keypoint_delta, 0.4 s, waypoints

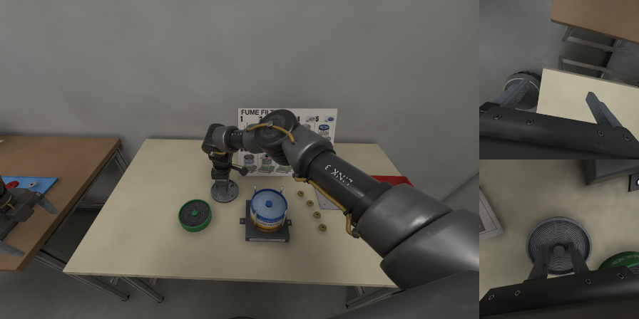R -64 651 495, 0 100 0, -4 0 -100, 36. L -563 508 244, 0 100 0, 5 0 100, 110. Base. Camera 1520, 0 69 72, 100 0 0

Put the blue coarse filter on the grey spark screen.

R528351476499501500499501500 L500500500 B500500500
